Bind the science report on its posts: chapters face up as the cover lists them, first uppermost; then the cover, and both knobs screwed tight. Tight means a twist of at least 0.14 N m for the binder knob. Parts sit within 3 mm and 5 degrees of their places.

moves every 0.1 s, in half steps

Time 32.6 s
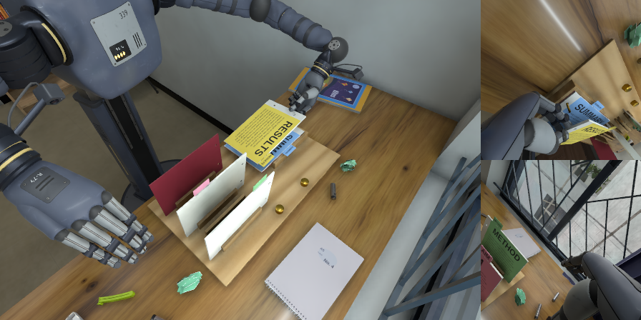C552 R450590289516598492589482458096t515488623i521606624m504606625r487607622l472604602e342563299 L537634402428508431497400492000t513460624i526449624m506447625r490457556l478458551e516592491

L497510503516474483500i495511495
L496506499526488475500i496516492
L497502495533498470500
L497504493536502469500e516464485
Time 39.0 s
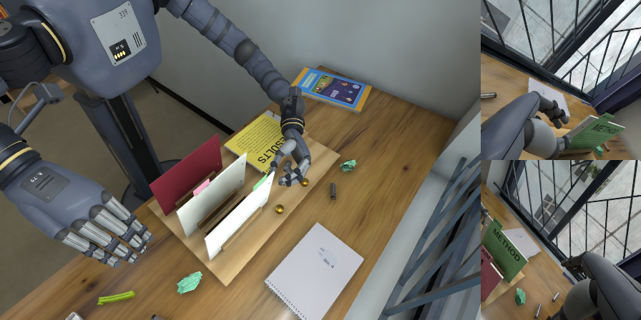C552 R450590289516598492589482458096t515488623i521606624m504606625r487607622l472604602e342563299 L519630338432520430428491568016t515469624i524438625m506438625r490460566l479461560e503620462

L477506476
L478506479t500496500i500504500m500504500
L486504489t500495500i500505500m500505500
Lt500495500i500505500m500505500
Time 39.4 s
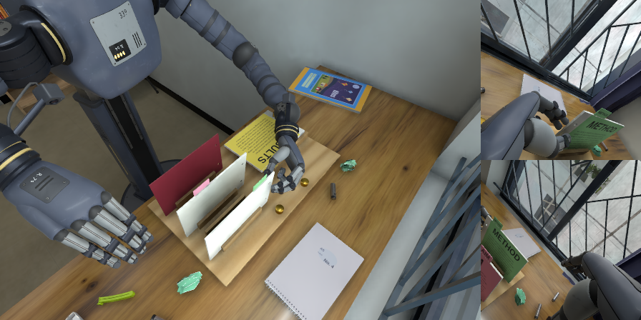C552 R450590289516598492589482458096t515488623i521606624m504606625r487607622l472604602e342563299 L515631334432521430428491568010t515466624i524441625m506441625r490460566l479461560e502620459

L500500500t500495500i500505500m500505500
Lt500496500i500505500m500505500
Lt500496500i500506500m500505500
Lt501493497i499504498m500503498
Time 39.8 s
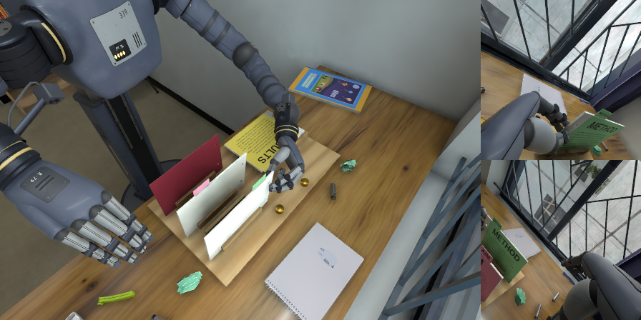C552 R450590289516598492589482458096t515488623i521606624m504606625r487607622l472604602e342563299 L515631334432521430428491568001t515463625i524446626m506446626r490460566l479461560e502620459

Lt503476489i497510495m499510494r500500498l500500498
Lt506462478i496517491m498516489r500500497l500500497
Lt507460476i495520490m498519488l501500497
Li498521489r500500497l501499497
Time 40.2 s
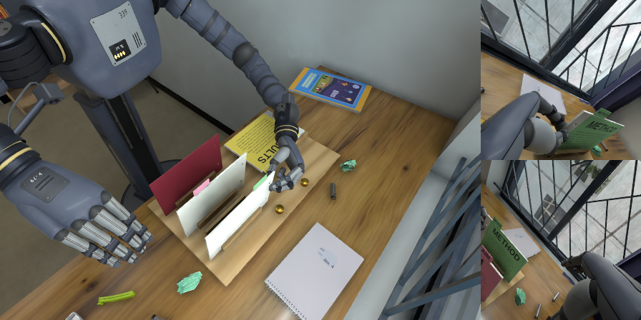C552 R450590289516598492589482458096t515488623i521606624m504606625r487607622l472604602e342563299 L515631334432521430428492568000t514459623i519447625m507447624r490460563l479461557e502620459

Lt506462477r500500497
Li496520490r500500497l500500498
Lr500500497l500500498
L502496500
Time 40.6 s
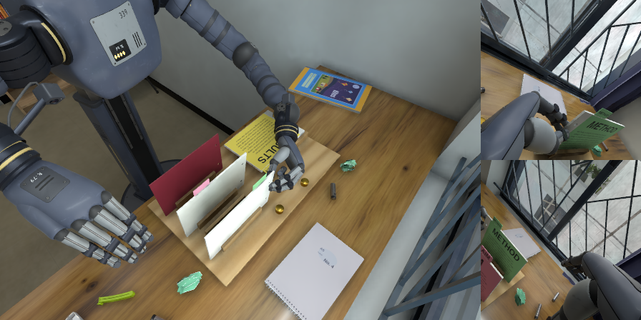C552 R450590289516598492589482458096t515488623i521606624m504606625r487607622l472604602e342563299 L515631334432521430427491568000t515460623i524447625m507447624r490460560l479460554e502620459

L505474505497500503500i495519490r500499497l500499498
L512452511495500505500
L524440522492500507500
L540442533494500507500r499499499l500499499e521480527
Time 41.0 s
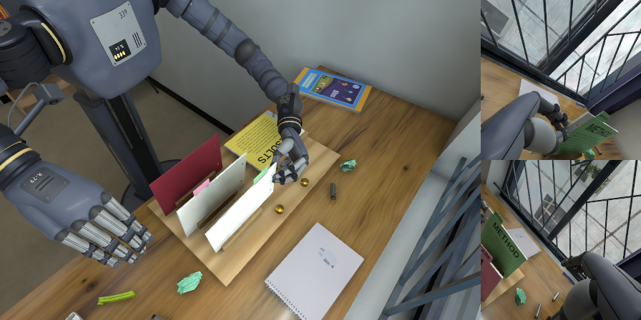C552 R450590289516598492589482458096t515488623i521606624m504606625r487607622l472604602e342563299 L518623336431516429428491568000t515460623i525447625m507447624r491459557l479459552e504618462

L561456556497500505500e520480539
L583474580499500504500
L594484592501500504500r500498499
L598486595
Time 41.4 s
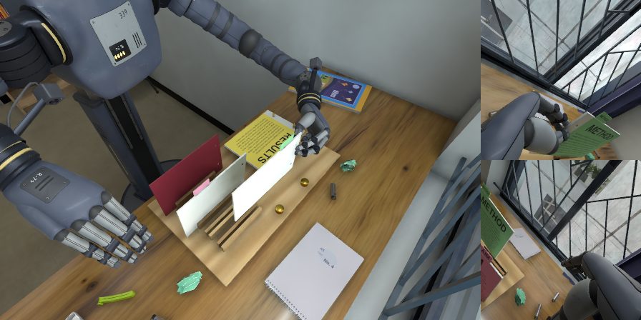C552 R450590289516598492589482458096t515488623i521606624m504606625r487607622l472604602e342563299 L533616352431514429428490568000t515460623i525448625m507447624r490458556l478459551e507615471

L598486595502502502500
L592488594505502505500e519470533
L573494588515500516500e522460538
L547502582527500526500
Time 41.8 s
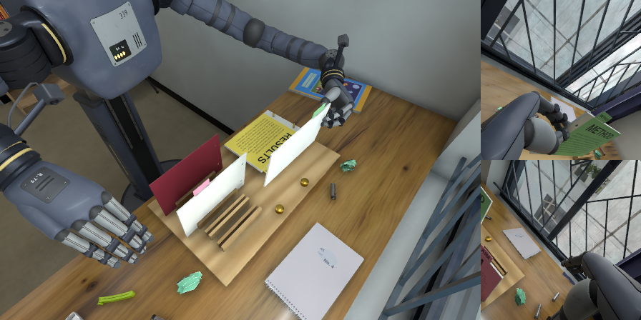C552 R450591289516598492589482458096t515488623i521606624m504606625r487607622l472604602e342563299 L551614373430514430429482568000t515460623i525448625m507447624r490457556l478459551e511609479

L516512565536502532500
L492518545539502535500
L478520534541500538500
L477520532541500538500
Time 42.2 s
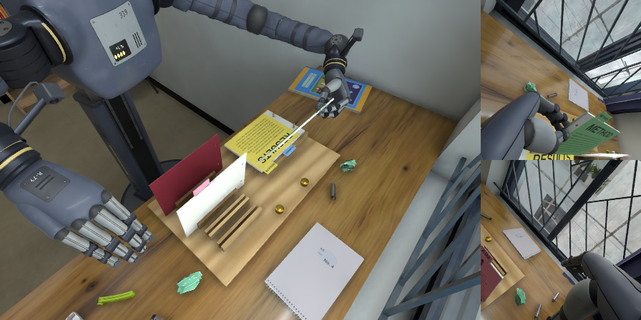C552 R450590289516598492589482458096t515488623i521606624m504606625r487607622l472604602e342563299 L551617384426513434439446558000t515460623i525448625m507447624r490457556l478459551e513601487

L477520532541500538500
L476520534541502538500
L476520534541502538500
L476520534539500537500
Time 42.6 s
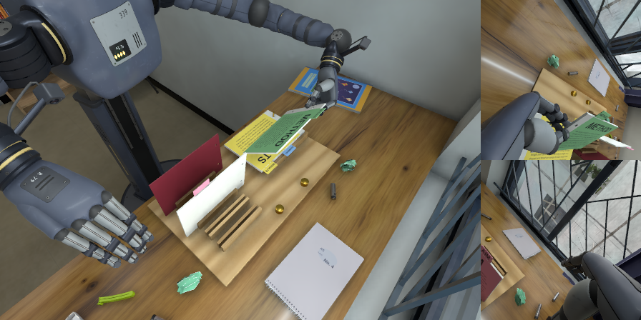C552 R450590289516598492589482458096t515488623i521606624m504606625r487607622l472604602e342563299 L546621391423510437459417538000t515460624i525448625m507447624r490457556l478459551e515596488

L476522534539500537500e509480498
L476520534541502538500
L476520534541502538500
L477522530537502535500
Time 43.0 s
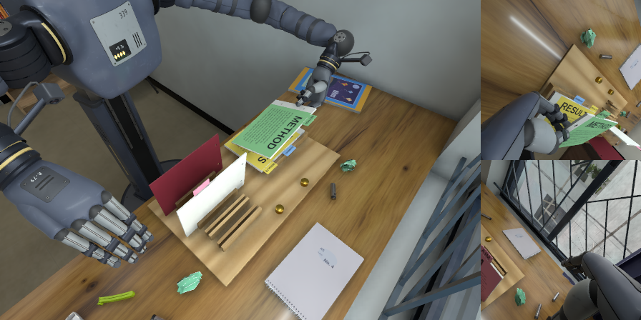C552 R450590289516598492589482458096t515488623i521606624m504606625r487607622l472604602e342563299 L540626398421505439486402511000t515460624i525448625m507447624r490457556l478459551e517593487

L483530523529502527500
L489534514517502516500
L494524507508500508500
hold
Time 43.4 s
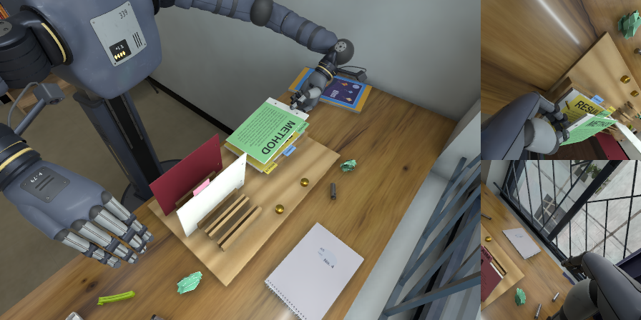C552 R450590289516598492589482458096t515488623i521606624m504606625r487607622l472604602e342563299 L537632402420502440500400496000t515460624i525448625m507447624r490457556l478459551e517594485

hold
hold
L498510498506502489500
L497520497513504476500
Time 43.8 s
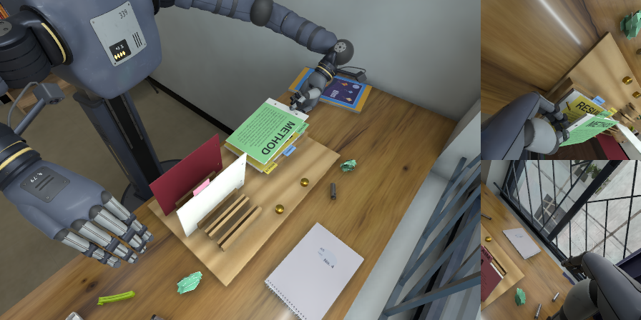C552 R450590289516598492589482458096t515488623i521606624m504606625r487607622l472604602e342563299 L537633402420506441497400494000t515460624i525448625m507447624r490457556l478459551e517594485

L497516497522504464500
L495506497530502457500
L495500497533502452500
L495500495534502450500
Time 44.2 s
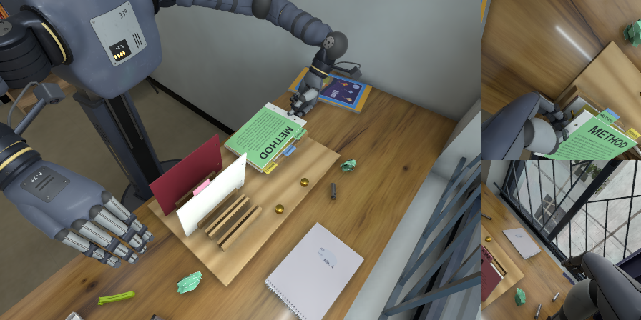C552 R450590289516598492589482458096t515488623i521606624m504606625r487607622l472604602e342563299 L536637401425541447469409474000t515459623i525447625m507446625r490457556l478459551e518588487

L495500495528502457500e509468496
L495502497521500468500t506464478i493521489
L496502499512500482500
Lt505466480i493524488m497522486
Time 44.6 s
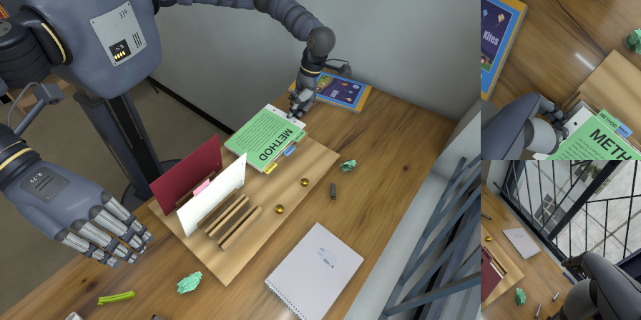C552 R450590289516598492589482458096t515488623i521606624m504606625r487607622l472604602e342563299 L536638401437565457449424460000t516457622i525445626m507445626r490457556l478459551e520583486

L500500500500500498500
L500500500500500498500
hold
L500502500
L502506502
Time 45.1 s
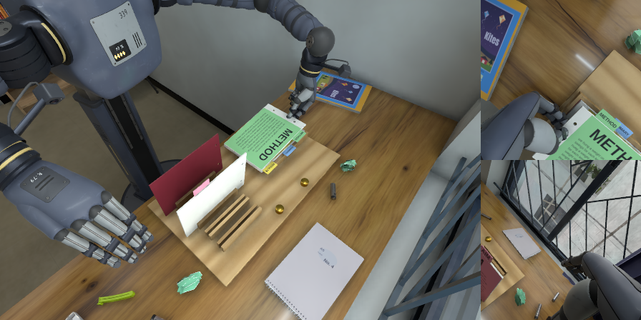C552 R450590289516598492589482458096t515488623i521606624m504606625r487607622l472604602e342563299 L536638401438565457448424460000t515457622i523444626m507445626r490457556l478459551e520583486

L501512504498500500500
L502514502
L500514502498500500500t506467481i495525487m497523485
hold
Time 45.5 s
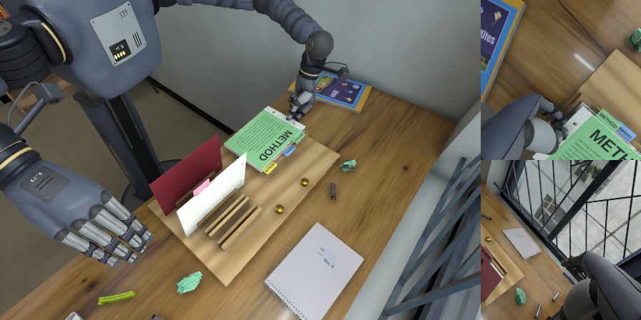C552 R450590289516598492589482458096t515488623i521606624m504606625r487607622l472604602e342563299 L536641401437564456449423461000t515457622i523444626m507445626r490457556l478459551e519585486

L500504500
hold
L500500500
L500500500500500500500t504475488i496520491m498518489
Lt501491497i499507498m499507497
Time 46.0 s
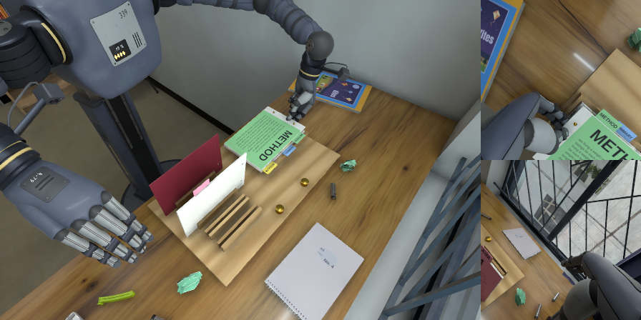C552 R450590289516598492589482458096t515488623i521606624m504606625r487607622l472604602e342563299 L536641401437563455450423462000t516458623i526445626m507445626r490457556l478459551e519585486

Lt500501500i499499500m500499500
L498498500t499501500i498498500m500498500
L498500500t500502499i499497499m500497499
Lt500504500i499496500m500496500
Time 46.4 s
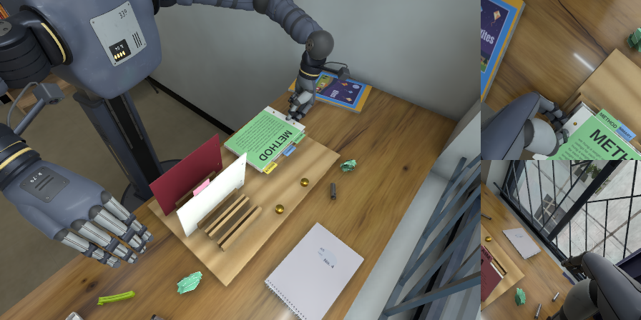C552 R450590289516598492589482458096t515488623i521606624m504606625r487607622l472604602e342563299 L536640401437564456449423461003t515460622i524442626m507442626r490457556l478459551e519585487

Lt500507501i499496499m500495499r500502503l500501502
Lt500508502r500501503l500502505
Lt500505502i500496500m500496500r500502506l501502505
L498498500t500502501r500501503l501502503
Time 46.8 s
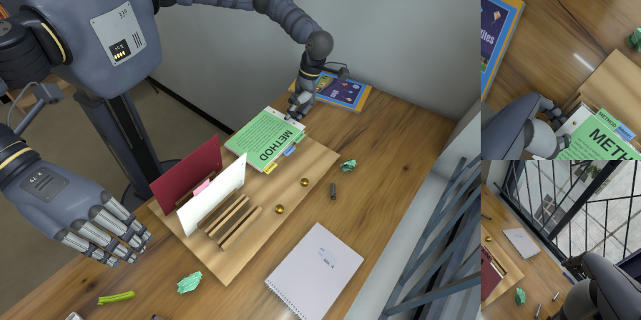C552 R450590289516598492589482458096t515488623i521606624m504606625r487607622l472604602e342563299 L536640401437564456449423461013t515468624i523440624m507439625r490459561l479461556e519585486

L496496499m499497501l501501503
L500498500t500499500i501497501r500500502
L503498505
L507500508i501499501r500500502l500500501
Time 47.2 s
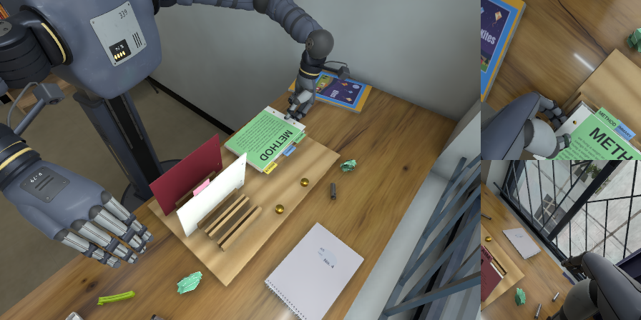C552 R450590289516598492589482458096t515488623i521606624m504606625r487607622l472604602e342563299 L536640401437564456449423461015t515467624i524438625m506437625r490459563l479462558e519585487

L510500510m500501500r500500502
L510500510m501502500r500500502l500499501
L508494508t500502500i500499500m501501500
L507470506r500501501
